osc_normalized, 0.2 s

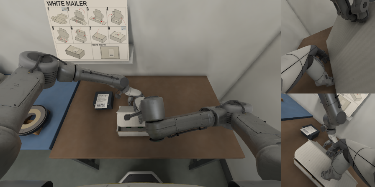R 435 13 197, -8 7 -99, 98 21 -6, 60, tips 12 12 134, 25 89 136, 6 89 135, -12 89 131. L 576 25 60, -21 -4 -98, -17 99 0, 60, tips 12 -13 134, 25 -89 135, 7 -88 136, -12 -90 131. Base. Head 0 52. Camera 131 1 758, 62 0 -79, 0 -100 0

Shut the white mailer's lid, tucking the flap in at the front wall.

[-0.059, -0.009, -0.131, 0.063, -0.282, -0.009, -0.13, 0.000, 0.000, 0.000, 0.000, 0.000, 0.000, 0.000, 0.000, 0.000, 0.000, 0.000, 0.000, 0.000, -0.003, 0.000, 0.000, 0.000, 0.000, -0.15, 0.000, 0.000, 0.000, 0.000, 0.000, 0.000, 0.000, 0.000, 0.000, 0.000, 0.000, 0.000, 0.000, 0.000, 0.000, 0.000, 0.000]
